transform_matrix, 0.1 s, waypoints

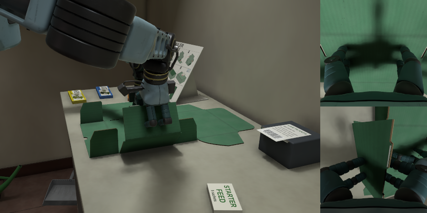R 423 -134 92, 0 26 -96, -1 96 26, 30, tips 19 -23 109, 19 23 109, -19 23 109, -19 -23 109. L 453 20 14, 0 0 -100, 1 -100 0, 112, tips 18 66 131, 19 -66 131, -19 -67 131, -19 66 131. Base. Camera 193 -816 391, 33 88 -33, 94 -35 1
right matrix: -1.000 -0.007 -0.001 0.423 -0.007 0.964 0.265 -0.134 -0.001 0.265 -0.964 0.092; gripper: 0.030; thumb: 0.019 -0.023 0.109; index: 0.019 0.023 0.109; middle: -0.019 0.023 0.109; ring: -0.019 -0.023 0.109
left matrix: 1.000 0.010 0.003 0.453 0.010 -1.000 0.000 0.020 0.003 0.000 -1.000 0.014; gripper: 0.112; thumb: 0.018 0.066 0.131; index: 0.019 -0.066 0.131; middle: -0.019 -0.067 0.131; ring: -0.019 0.066 0.131
base: 0.000 0.000 0.000

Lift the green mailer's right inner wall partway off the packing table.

right matrix: -1.000 -0.008 -0.001 0.424 -0.008 0.969 0.246 -0.119 -0.001 0.246 -0.969 0.097; gripper: 0.029; ring: -0.019 -0.022 0.109
left matrix: 1.000 0.013 0.001 0.452 0.013 -1.000 -0.003 0.018 0.001 0.003 -1.000 0.005; gripper: 0.101; thumb: 0.018 0.065 0.131; index: 0.019 -0.057 0.134; middle: -0.019 -0.058 0.135; ring: -0.019 0.065 0.131
base: 0.000 0.000 0.001
